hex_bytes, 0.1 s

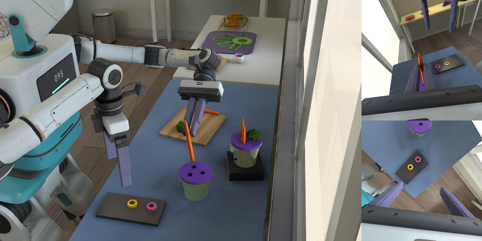R -177 622 798, 0 100 -1, 41 -1 -91, 116. L 6 630 967, -27 50 -82, -92 11 37, 12. Base. Camera 841, -2 52 85, 100 3 0

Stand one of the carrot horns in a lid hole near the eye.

80080080080080080017A8367DC86983784777FEF7800800800
